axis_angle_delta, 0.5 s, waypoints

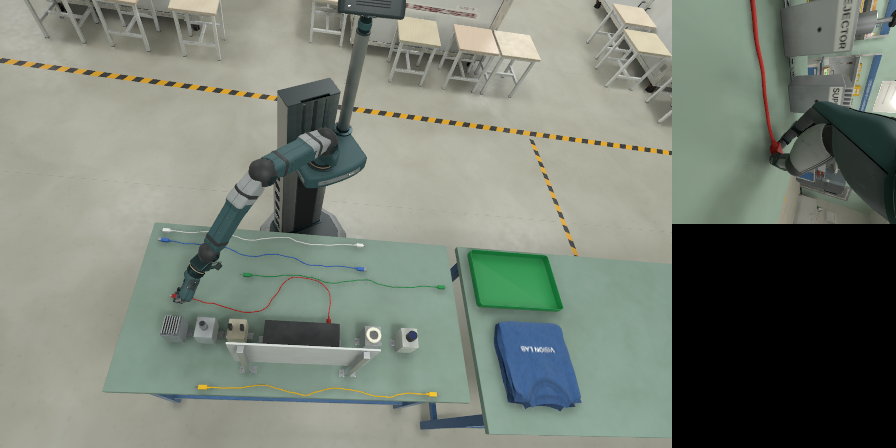R 306 -733 834, -32 -59 -74, 88 -48 0, 2, tips 15 34 124, 16 57 125, 6 44 67. Base. Camera 919 -593 2248, -39 35 -85, 48 87 14

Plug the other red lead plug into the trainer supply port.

position: -2.0 1.1 6.3; rotation: 0.25 0.77 -0.59 0.2; gripper: 0.0; thumb: 0.3 1.7 -0.6; index: 0.3 -1.8 -0.7; middle: 0.0 0.1 -0.5
base: 0.0 0.0 0.0
